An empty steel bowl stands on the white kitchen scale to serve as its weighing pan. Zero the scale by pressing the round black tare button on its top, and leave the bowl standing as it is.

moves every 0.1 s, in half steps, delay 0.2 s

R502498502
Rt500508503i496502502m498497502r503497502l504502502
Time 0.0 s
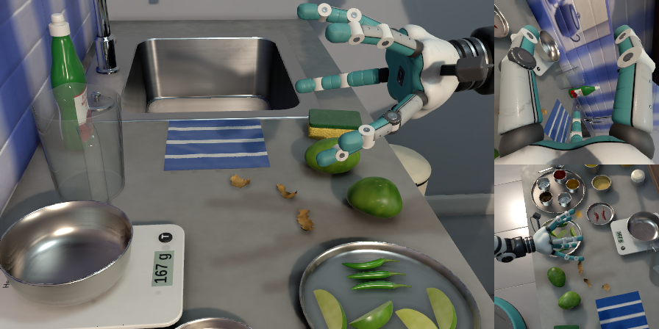C532 R524555381402511483481477595158t500410647i585472647m553573647r447573647l415472647e646467402

Rt500537510i482508507m488484507r512485507l518508507
Rt500568507i461516510m475467510r526467510l538517510
Rt500589489i451519507m468457507r533459507l548521507
Rt500575476i456517502m472462502r530463502l544519501
Rt500543479i473510499m483477499r518477499l527511499
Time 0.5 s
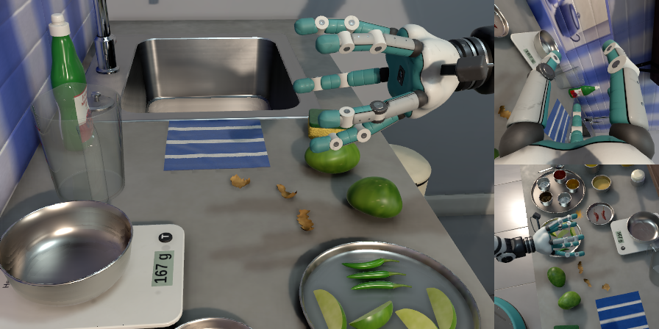C532 R524555381402511483481477595071t500478655i552486657m531544657r470545657l447487657e646467402

Ri492504499m495493499r505493499l507503500
Rt500505496i498501499m499499499r501498499l502501499
Rt500497502i491502491m496494492r502496491l506500491
Rt500488508i493499475m497495474r502494475l510499474
Rt500484510i500496458m499497459r498499459l502495459
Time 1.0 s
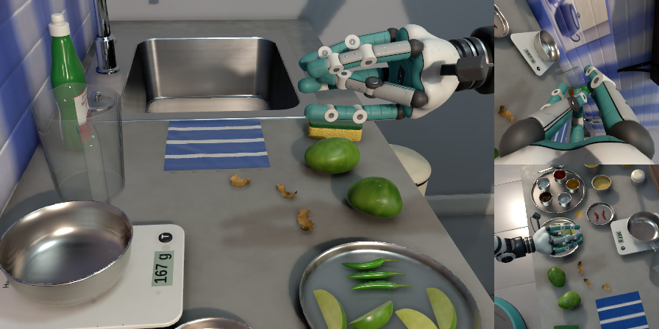C532 R524555381402511483481477595032t500521634i525496654m515521654r487522654l474498654e646467402

Rt500483510i505495466m504506463r496504463l495494466
Ri508496482r498504479l492495479
Rt500493504r497503495
Ri504499497m502502497r498502497l497499497
Rt500499500i502499496m501501499l498499498
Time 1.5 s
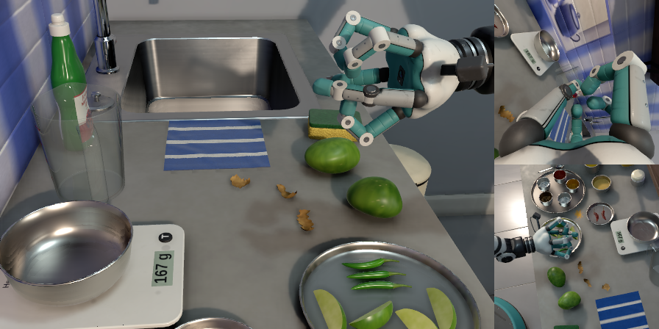C532 R524555381402511483481477595019t500501646i524492612m515521609r485521612l476492610e646467402

R498500500500500496500
R494500500499500490500
R492502499497502484500
R488504499496502476500
R482508500496502472500
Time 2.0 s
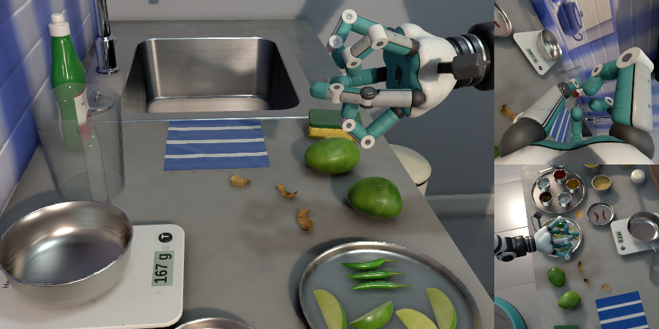C532 R523556381403517483480479596020t500500646i526492608m516522608r484522609l474491608e647467402

R478514500493504468500
R474520498491506467500
R468526497489506467500
R462538497486508471500
R455550496484512473500
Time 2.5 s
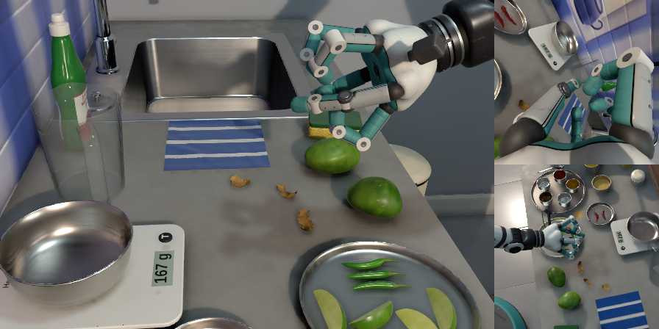C532 R516562380411543485479492597020t500500646i526492608m516522608r484522609l474491608e647467402

R449562494480514478500
R443570495476516482500
R444568497477518486500
R449560494479518490500
R459546495481514492500
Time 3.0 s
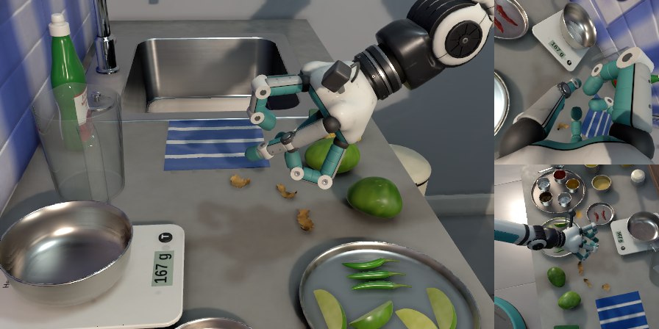C532 R502579378419557486493513599020t500500646i526492608m516522608r484522609l474491608e629477400

R470532497485510493500
R480516500492506497500
R490508499496504498500
R496500500
hold
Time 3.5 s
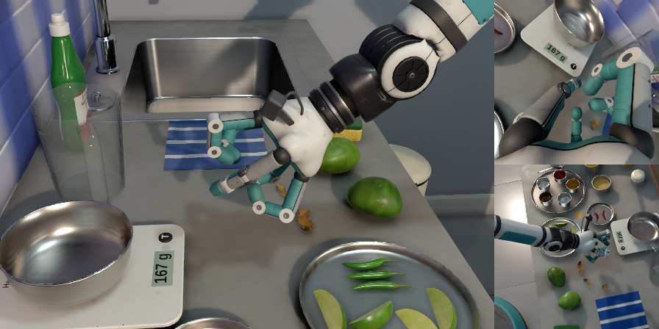C532 R494588377421560487503525597020t500500646i526492608m516522608r484522609l474491608e621484398

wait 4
R504496502
hold
hold
hold
R486502499500500498500
R469508495500500496500
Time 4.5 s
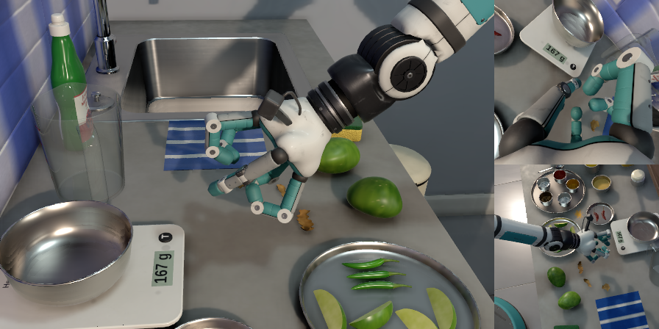C532 R494587378421560487503525597020t500500646i526492608m516522608r484522609l474491608e621484398

R455516494501500494500
R451518492501500492500
R453522494501500490500
R457524494501500490500
R469526495501500490500
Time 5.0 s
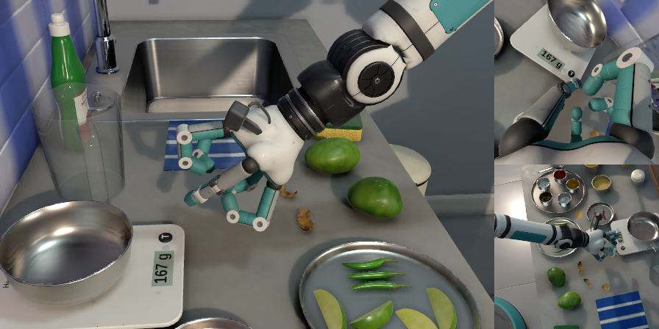C532 R486591376424564488504524597020t500500646i526492608m516522608r484522609l474491608e614491397

R482524498501500492500
R492522499
R500520500
R504520500
R502516502
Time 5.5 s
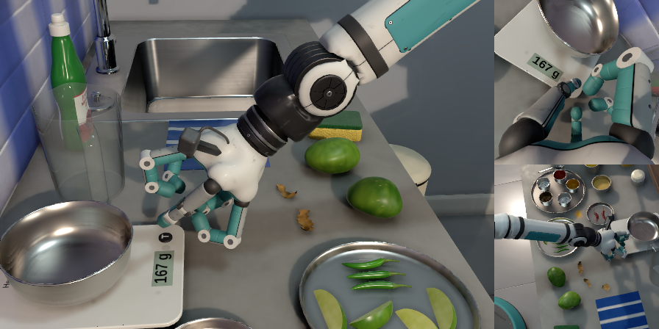C532 R478599375430570488506522597020t500500646i526492608m516522608r484522609l474491608e607501396

R502514502
R502510502
R504506500
hold
hold
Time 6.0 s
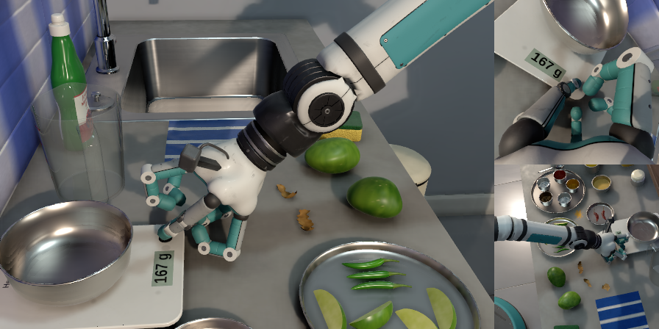C532 R478603375429569488506522597020t500500646i526492608m516522608r484522609l474491608e606502396

R504488502
R508470501t500499501
R516446503498500502500
R527430506499500506500
R543424508499500510500
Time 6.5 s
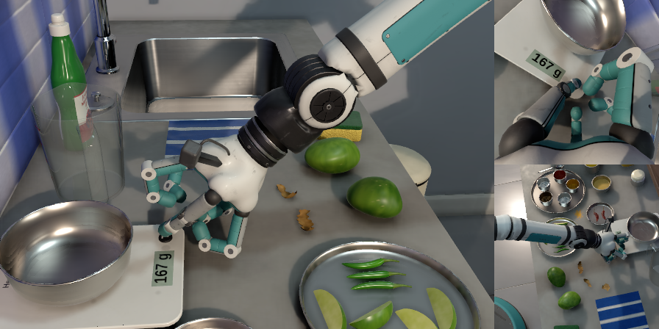C532 R479599375429570488506522597020t500500647i526492608m516522608r484522609l474491608e608498396

R559424509499500514500
R569430512497500514500
R573438514497500514500
R571448514499500510500
R567456510499500506500
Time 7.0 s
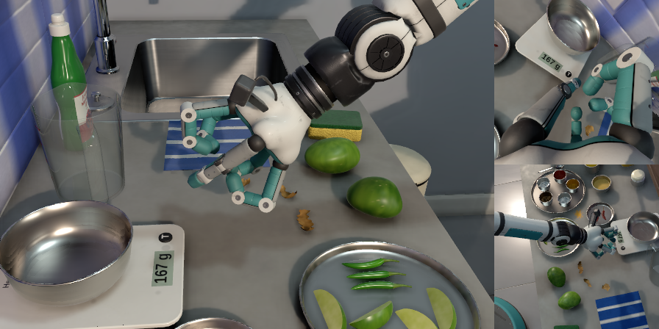C532 R492580377422561487504525597020t500499647i526492608m516522608r484522609l474491608e625480399

R553468508
R539478507
R520488504
R508494503
hold
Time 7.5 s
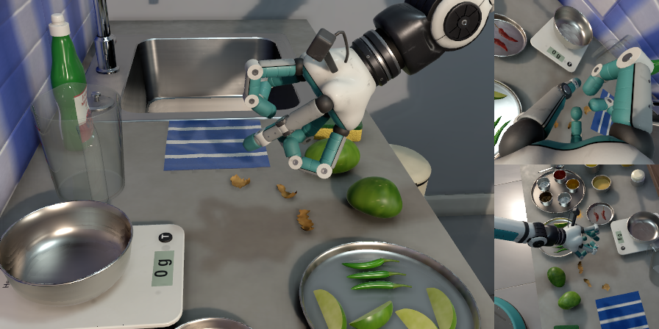C532 R506571379419558487502526597020t500499647i526492608m516522608r484522609l474491608e636472401

hold
Rt500496502i501500504m501501504r500501504l499500505
Rt500474508i509497521m506508521r495508521l491497522
Rt500442509i532490537m520527537r481527537l469490537
Rt500430501i547485532m529540532r471540532l453485532
Rt500444493i548484515m530541515r470541515l452485515
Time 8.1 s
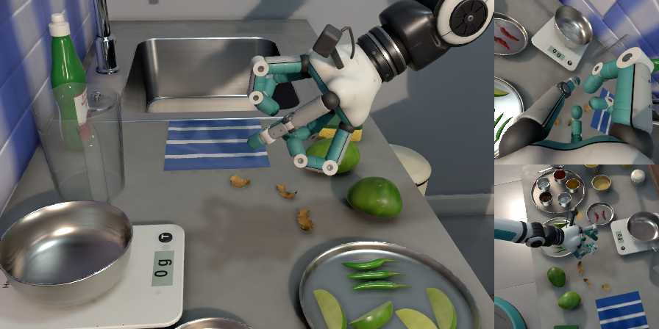C532 R507571380420558487502526597039t500483653i531490623m519526623r481526623l469490623e636472401

Rt500465490i530490502
Ri514495498m509512498l486495498
Rr497503499
hold
Ri501500500m500501500
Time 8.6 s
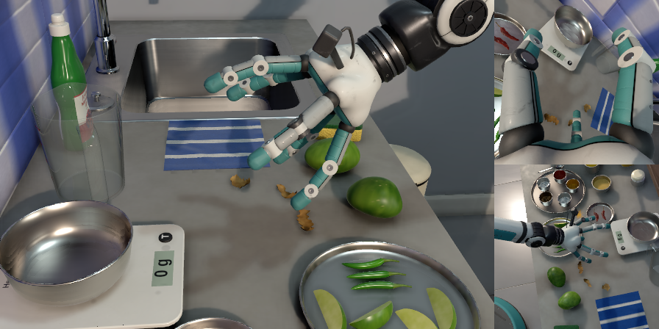C532 R507571380420558487502526597158t500411647i584472647m552572647r448572647l415472647e636472401

hold
hold
hold
hold
hold
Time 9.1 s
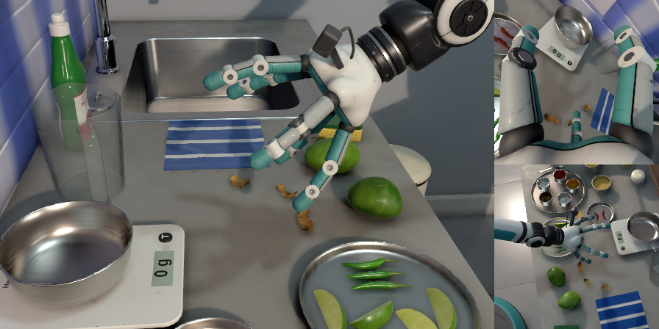C532 R507571380420558487502526597158t500410647i585472646m553573647r447572647l415472647e636472401

hold
hold
hold
hold
hold
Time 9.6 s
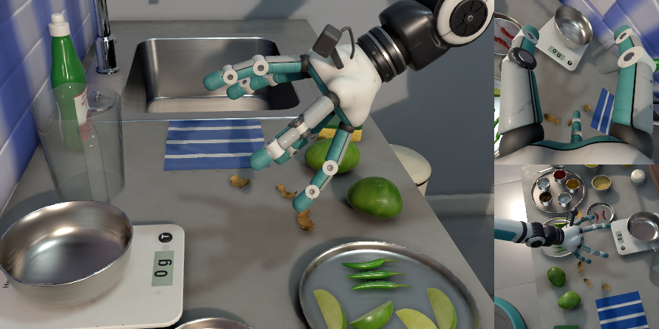C532 R507571380420558487502526597158t500410647i585472647m553573647r447572647l415472647e636472401

done
